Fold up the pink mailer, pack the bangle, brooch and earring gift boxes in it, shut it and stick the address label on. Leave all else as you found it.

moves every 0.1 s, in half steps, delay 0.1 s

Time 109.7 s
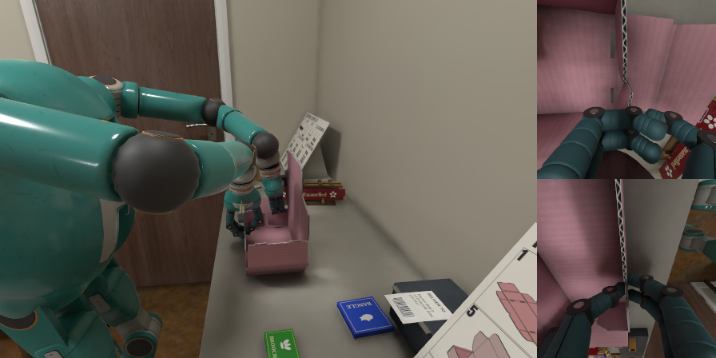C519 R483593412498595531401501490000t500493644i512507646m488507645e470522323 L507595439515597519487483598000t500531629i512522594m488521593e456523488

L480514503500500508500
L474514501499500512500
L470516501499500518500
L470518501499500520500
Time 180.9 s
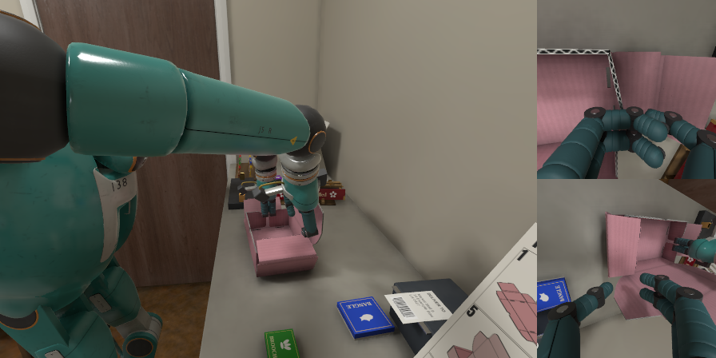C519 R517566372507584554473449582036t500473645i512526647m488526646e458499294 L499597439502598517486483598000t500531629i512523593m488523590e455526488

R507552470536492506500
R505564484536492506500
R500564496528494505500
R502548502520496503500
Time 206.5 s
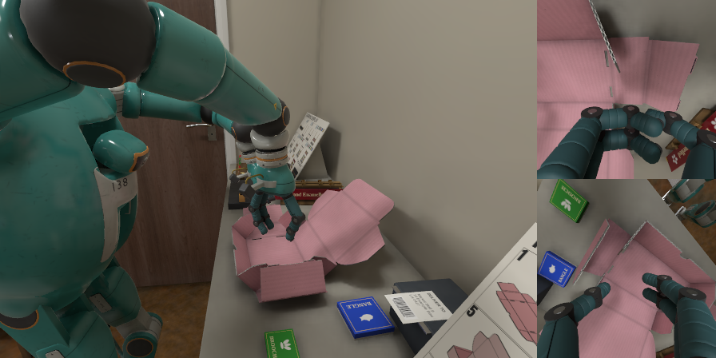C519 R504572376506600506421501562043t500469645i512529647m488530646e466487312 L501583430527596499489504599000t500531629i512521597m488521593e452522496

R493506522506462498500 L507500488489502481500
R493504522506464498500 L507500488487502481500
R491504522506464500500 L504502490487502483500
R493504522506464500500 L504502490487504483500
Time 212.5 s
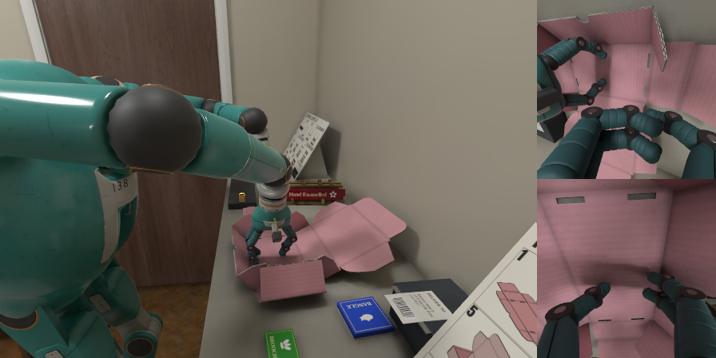C519 R501598394495598521402499482048t500469646i512538650m488530646e471510322 L503576418518594471488532594000t500531629i512521597m488521593e451523498

R538508504i500493497 L489502512496500536500
R530522501i500492497e503514522 L491512514498500538500
R518528501 L491520514498500536500
R506528500i500497499 L491526512496500536500
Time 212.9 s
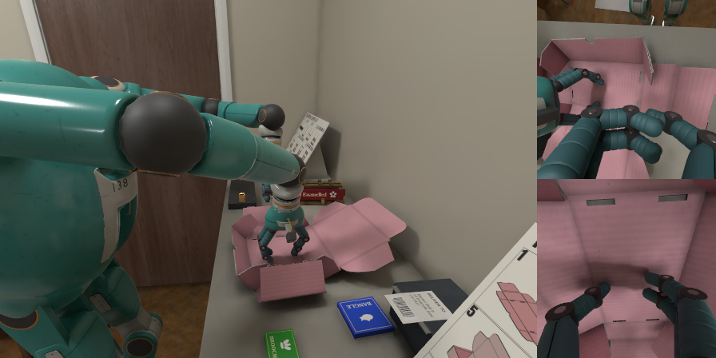C519 R508599395496597522402500482045t500469646i512533647m488530646e472512325 L500576421492595469479529593000t500531629i512521597m488521593e453523494

R498530498t500500499 L491534514496500536500
R498530496i500495500 L495536514496500536500
Ri500495501 L497536514496502536500
Rt500502500i500499502m500499500 L497536514496502536500
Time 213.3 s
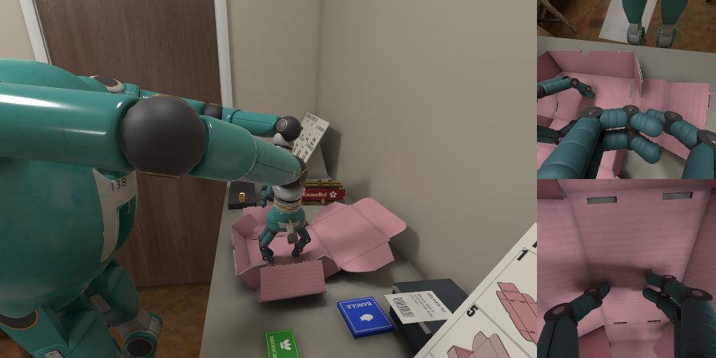C519 R508600395495597522402499482046t500469645i512533645m488530646e472513327 L498583424468588466472526592000t500531629i512521597m488521593e455527487

Rt500505499i500497501m500496499 L497530512497500530500
Rt500510498i500494501m500493499 L500522508497500522500
R498526496t500513497i500491500m500491498 L500514506499500514500
Rt500510498i500491501
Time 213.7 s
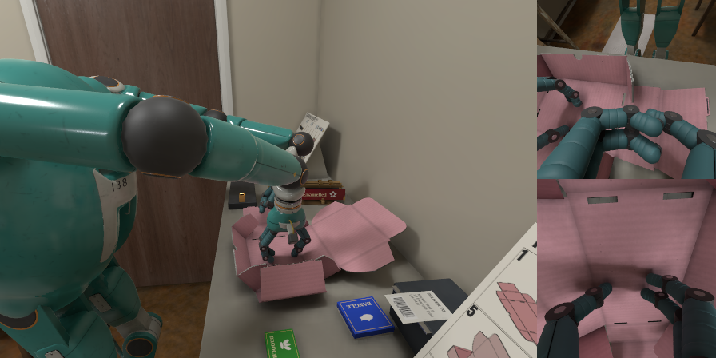C519 R508600395495598522402499482039t500474644i512533644m488526646e472513327 L496588426451579463468523592000t500531629i512521597m488521593e457530476

Rt500502500m500498500
Rt500489503i500498504m500508502
Ri500498504 L504502500
Rt500488502i500497504
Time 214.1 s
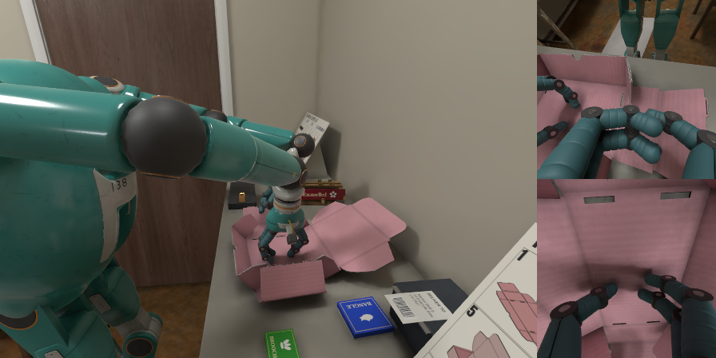C519 R508600395494598521402498482034t500477644i512532644m488525646e472513327 L496588426450578464468522592000t500531629i512521597m488521593e458531475

Rt500491501i500497504 L500504498
Rt500492501i500496504 L487508487
Ri500496505 L473512479
L473516477e491510524
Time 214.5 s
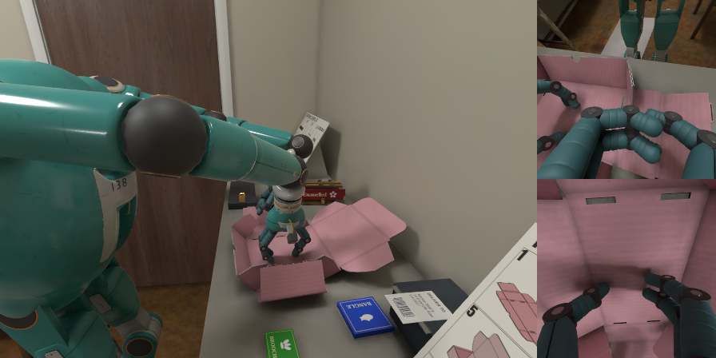C519 R508600395494598521402498482047t500467645i512532645m488529647e472513327 L494589424450579464468522592000t500531629i512521597m488521593e457531476

Rt500502500i500495504 L481516477
Rt500503500 L497508472496496500500
L510500468492494500500
L514496469490494500500
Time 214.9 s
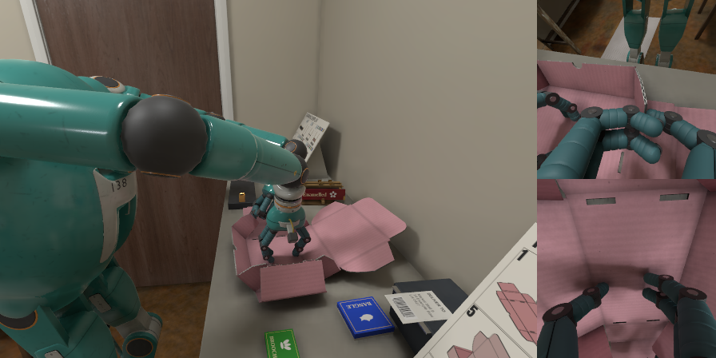C519 R508600395494598521402498482046t500468646i512531647m488530647e472513327 L490591418451578461466524591000t500531629i512521597m488521593e456534478

Ri500495502 L514498467490494498500
L510502466490492498500
Ri500494502 L504504466490492498500
L498506468488492497500
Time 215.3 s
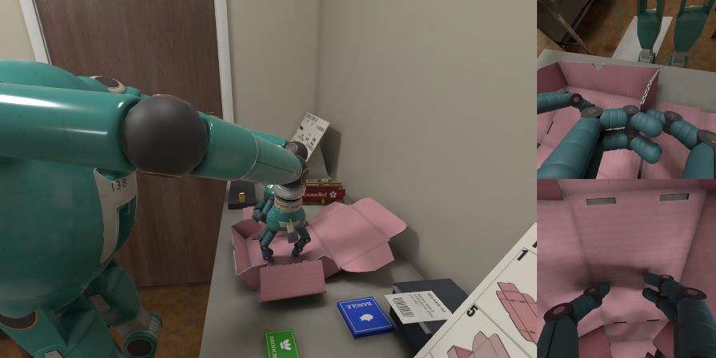C519 R508600395494598521402498482045t500468646i512531647m488530647e472513327 L492591411454576453462531587000t500531629i512521597m488521593e456535476

L493510470490494500500
L489514471494496500500
L483518473496498500500
L483518479496498500500
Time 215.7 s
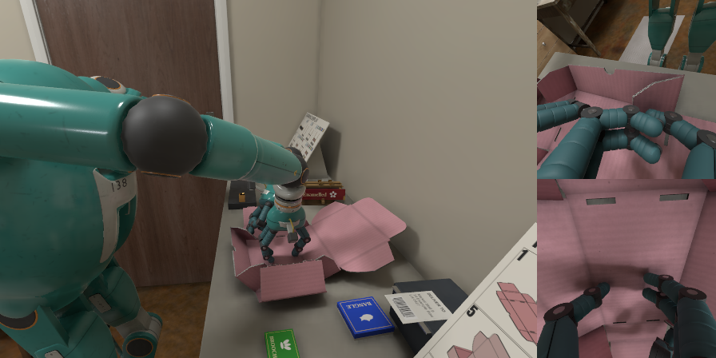C519 R508600395494598521402498482045t500468646i512531647m488530647e472513327 L490593404457573447459536584000t500531629i512521597m488521593e454539476

Ri500493502 L481518485498498500500
Ri500493501 L483516489498498500500
L484516493498498500500
L490512496
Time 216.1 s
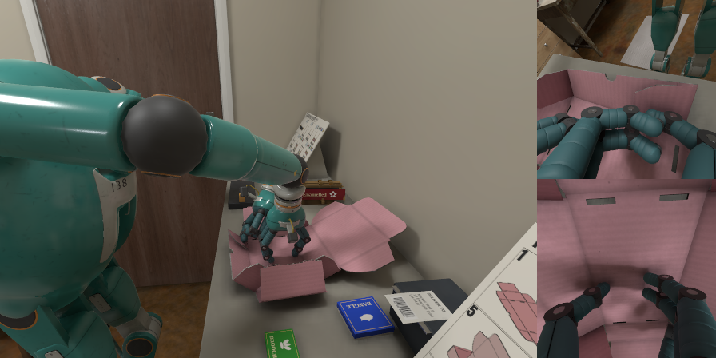C519 R508600395494598521402498482045t500468646i512531647m488530647e472513327 L485596401458572446458538583000t500531629i512521597m488521593e452543478

L500504498
L522490503502502502500
L543474514
Ri500493502 L549468530506504500500
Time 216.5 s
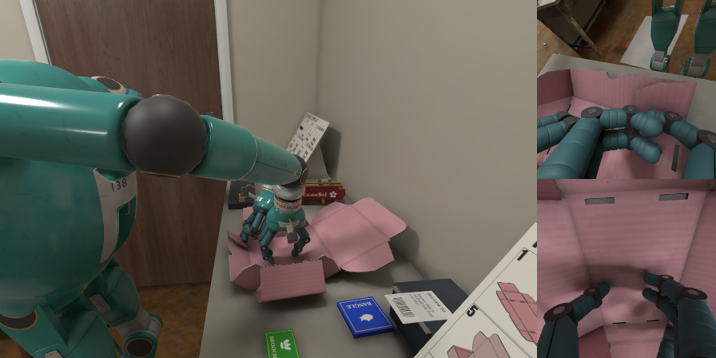C519 R507600395494598521402497482045t500468646i512531646m488530647e472513327 L487595402457573446459537583000t500531629i512521597m488521593e452543477

L542472542508506502500
L538474544510506502500
L530474541514508501500e519458481
L510476533520512493500e514458503
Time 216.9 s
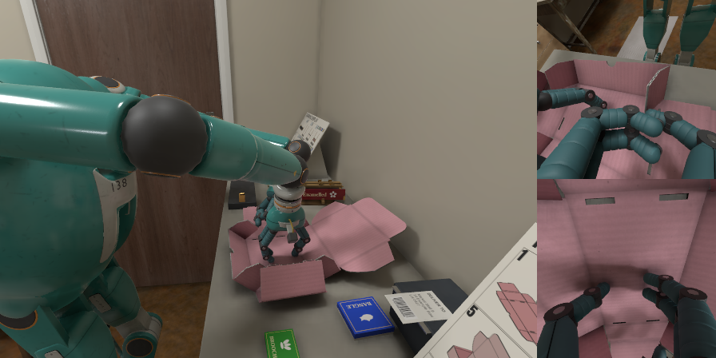C519 R508600395494598521402498482045t500468646i512531646m488530647e472513327 L496588411455575453462531587000t500531629i512521597m488521593e457535473

L493476526525514487500
Ri500492501 L481480521529514483500
L477482519529512483500
Ri500492501 L471490515529510483500
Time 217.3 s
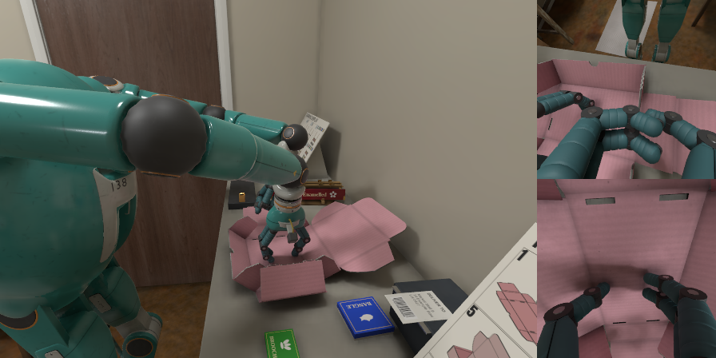C519 R508600395494598521402498482045t500468646i512531646m488530647e472513327 L493583416459587473473517595000t500531629i512521597m488521593e458527476

Ri500492501 L463498512529510481500
L458504508529508481500
L454510506527508481500
Ri500492502 L452512506527508481500
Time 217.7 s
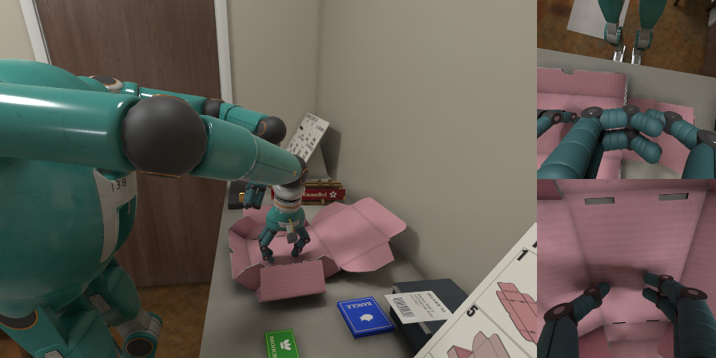C519 R507600395494598521402498482045t500468646i512530646m488530647e472513327 L484583419472596495480499598000t500531629i512521597m488521593e458522482

L454512506527506481500
L466508504521504485500
L478506503514504491500
L492504502e504490494
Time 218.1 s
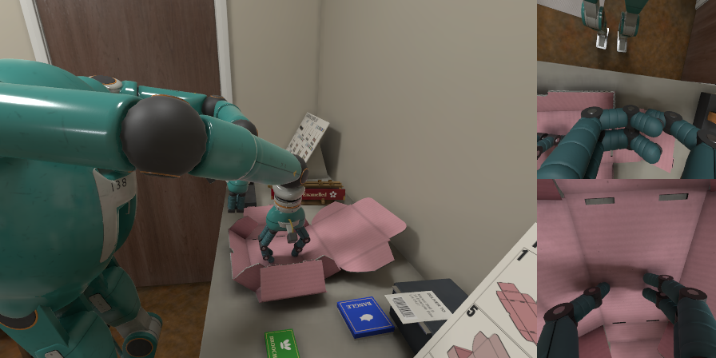C519 R507600395494598521402498482045t500468646i512531646m488530647e472513327 L475585421485598513483485597000t500531629i512521597m488521593e458520483

Ri500491502 L500504500502500500500
hold
hold
Ri500491501
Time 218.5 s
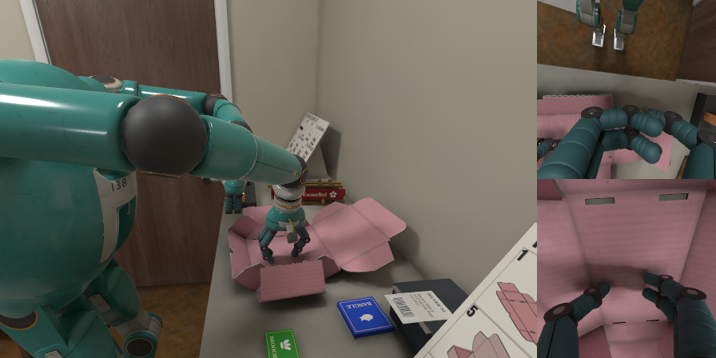C519 R507600395494598521402498482045t500468646i512530647m488530647e472513327 L474585421486598515484483597000t500531629i512521597m488521593e459518482

hold
L504504500
L502506498
L502506498
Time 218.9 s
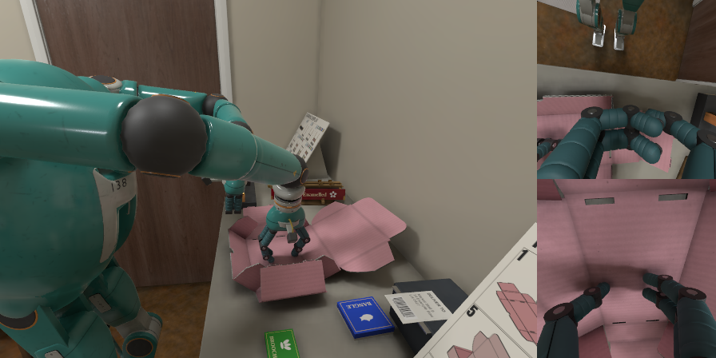C519 R507600395494598521402497482044t500468646i512530647m488530647e472513327 L474585421486598515484483597000t500531629i512521597m488521593e459519482

hold
hold
L486512495500500502500
L472522493
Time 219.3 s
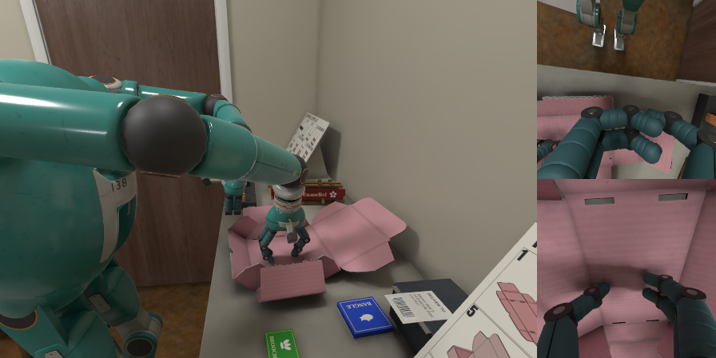C519 R507600395494598521402497482044t500468646i512530647m488530647e472513327 L474586421486598515484483597000t500531629i512521597m488521593e459519482

L482530495500500502500
L500534498500500502500
L510532500
L514524503
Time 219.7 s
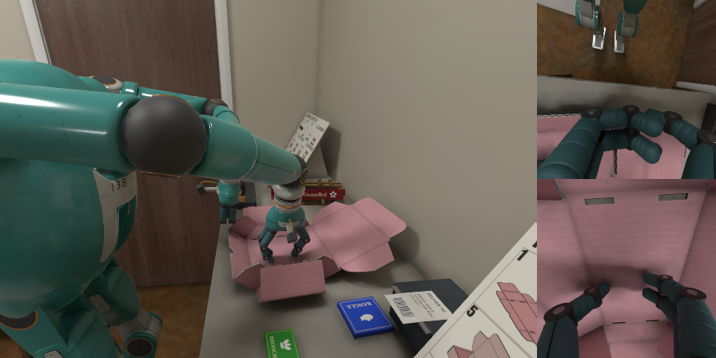C519 R507600395494598521402497482044t500468646i512530647m488530647e472513327 L470592420484598515484482597000t500531629i512521597m488521593e458523481

L524510505
L536500508500500498500
L542500508500500496500
L540504508502500496500
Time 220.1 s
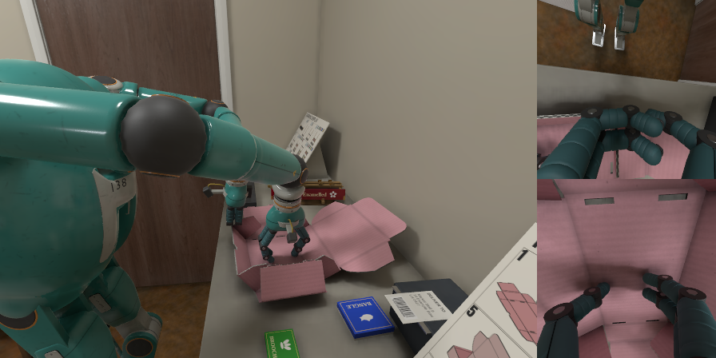C519 R507600395494598521402498482044t500468646i512530646m488530647e472513327 L475593421486598515484483597000t500531629i512521597m488522592e458523480

L526504505502500498500
L512506503
Ri500492501 L506506502
hold
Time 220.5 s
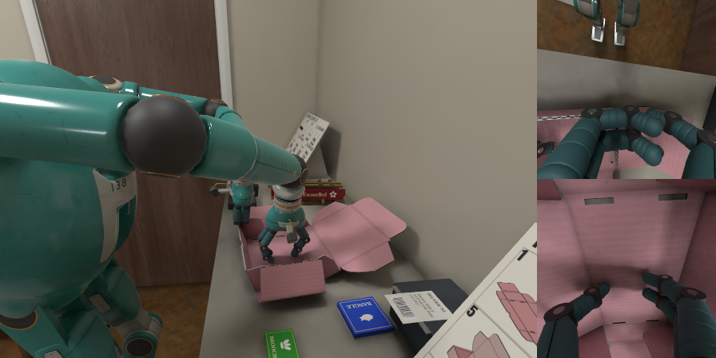C519 R507600395494598521402497482044t500468646i512530646m488530647e472513327 L479593421488598516484482597000t500531629i512521597m488522592e459523479

L506506502
L520510505500500498500
L532514508502498494500
L534518508502498494500
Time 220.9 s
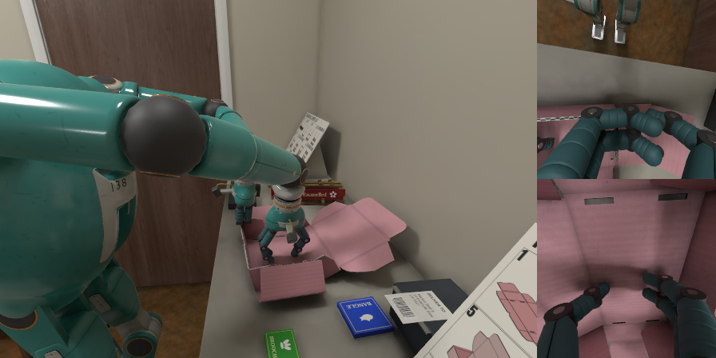C519 R507600395494598521402498482044t500468646i512530646m488530647e472513327 L482594422489598515483483597000t500531629i512521597m488522592e459523479

L534522510502500494500
Ri500493501 L529526511502500494500i500499503
L527532513504498494500
L521532513
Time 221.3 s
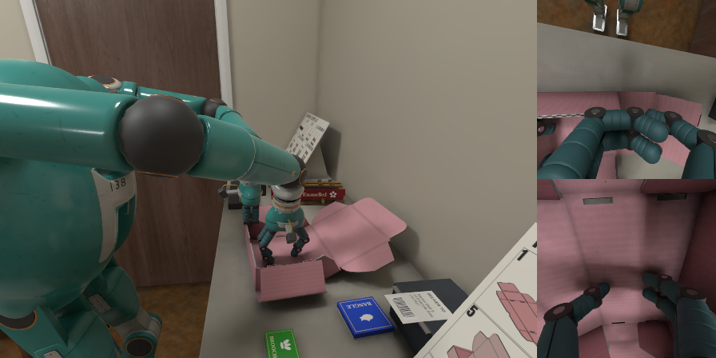C519 R507600395494598521402498482044t500468646i512529646m488530647e472513327 L487594422495599515483484597000t500531629i512523593m488521593e459522479

Ri500494502
Ri500494502
hold
R506526498t500504500i500493502m500495500
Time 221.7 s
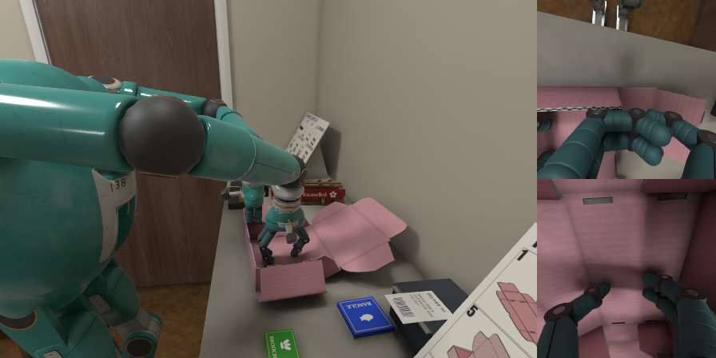C519 R507600395494598521402498482044t500469646i512529646m488530647e472513327 L488595422495599516482484597000t500531629i512524589m488522592e459523478

R504514500504500496500t500507499i500495500m500495499
R502498502t500518494i500486497m500486496
R498476504506500496500t500528489i500477494m500478493
R494450508508500496500t500523491i500480494m500481494
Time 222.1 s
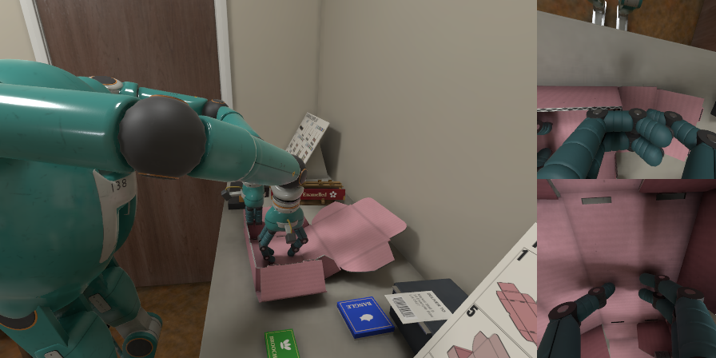C519 R507599395494597522402498482025t500480643i512522645m488521645e472513326 L489595422495599516482483597000t500531629i512524589m488522592e459523478

R492440508510500498500t500489505i500507503m500508503
R488444507508500502500t500480508m500515505e495466480
R484458505506498502500
R490482504
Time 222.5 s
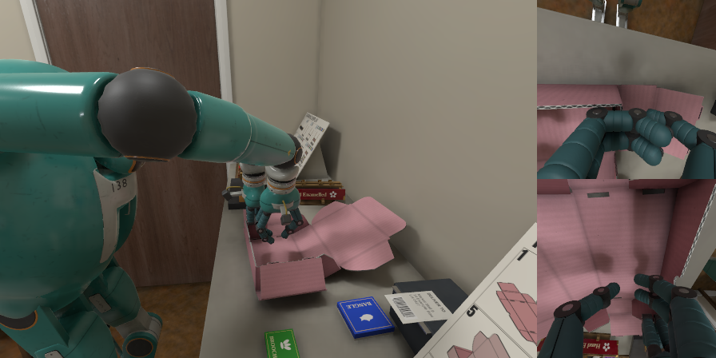C519 R504586397495596528402500482025t500479644i512521646m488521646e471506321 L489595422495599516482483597000t500531629i512524589m488522592e459523478

R498500500500500502500
hold
R502502500500500500500 L502502500500500500500
hold
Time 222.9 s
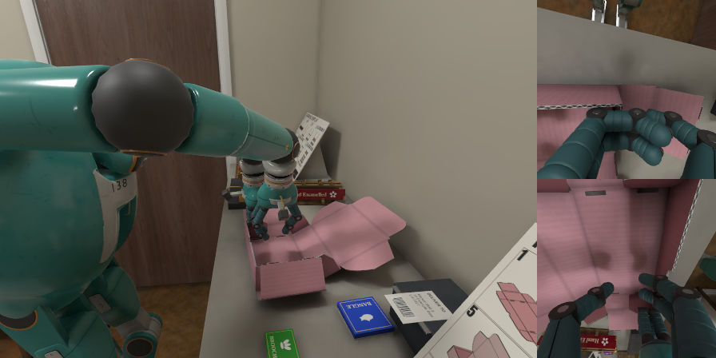C519 R503585397495596529402500481033t500474645i512525647m488525646e471505319 L489595422495599516482483597000t500531629i512524590m488522592e459523478

hold
hold
R500504500
hold
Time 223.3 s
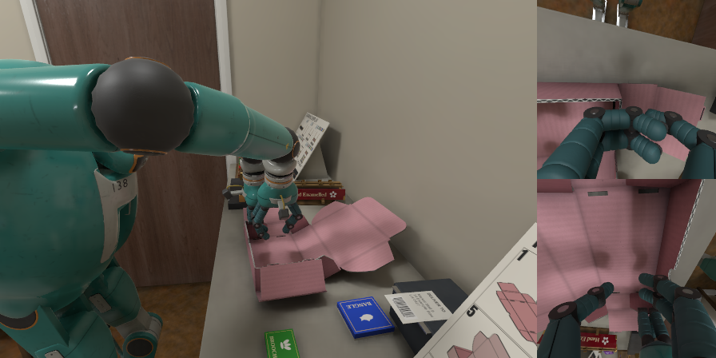C519 R503584397495596529402501481034t500474645i512525647m488525646e471504319 L489594422496599516482484597000t500531629i512522594m488521593e459522478

hold
R494500502500500502500 L500514504
R484490505502500502500 L498522508502500502500
R468488504504500502500 L498526508
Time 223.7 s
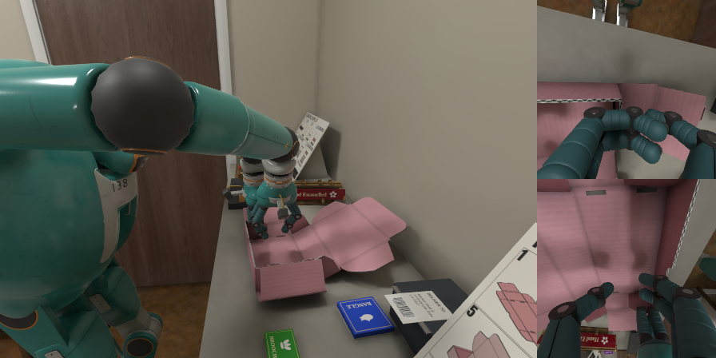C519 R502583397495596529402500481034t500474645i512525647m488525646e470504319 L490595422496599516482484597000t500531629i512523593m488521593e459522478

R452494502502500502500 L498524508
R444504501
R442510501e497488486
R454524502
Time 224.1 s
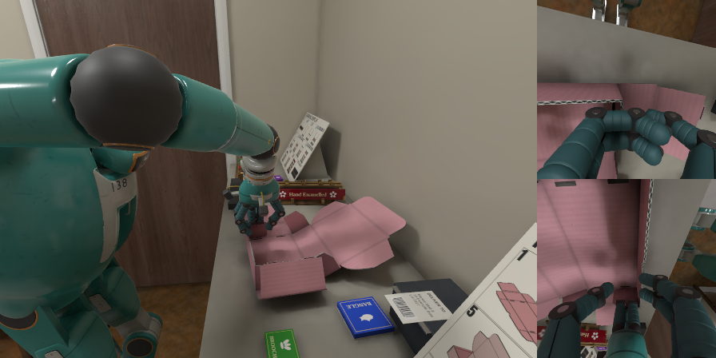C519 R491582398494595530402500482034t500474645i512525647m488525646e469502315 L490595423495599516482484597000t500531629i512523590m488522592e459523478

R472542501
R488548499
R498540500
R502524502
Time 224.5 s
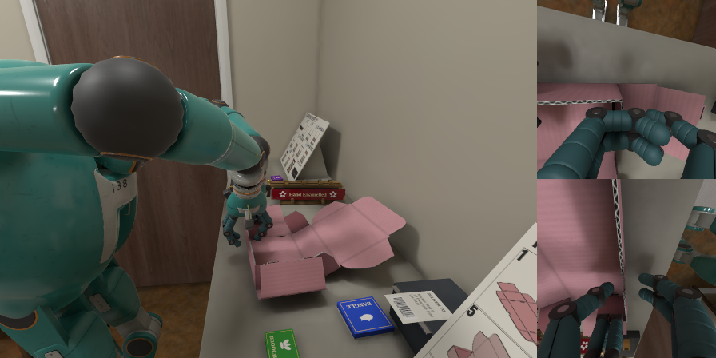C519 R486590398494595530402499481034t500474645i512525647m488525646e469504314 L490595423495599516482484597000t500531629i512524590m488522592e459523478

hold
hold
hold
hold
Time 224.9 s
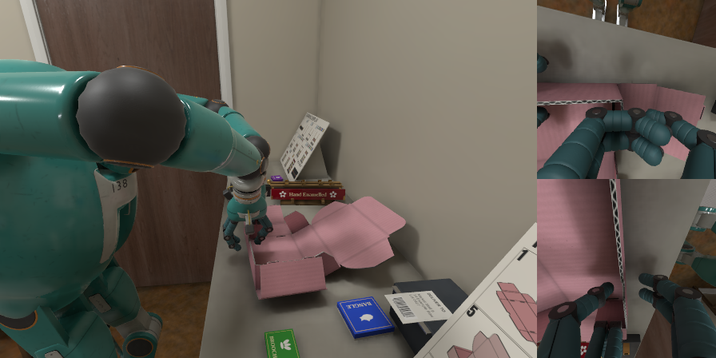C519 R486592398494595530402499481034t500474645i512525647m488525646e469506315 L490595423495599516482484597000t500531629i512524590m488522592e459523478

hold
R506500500
hold
hold
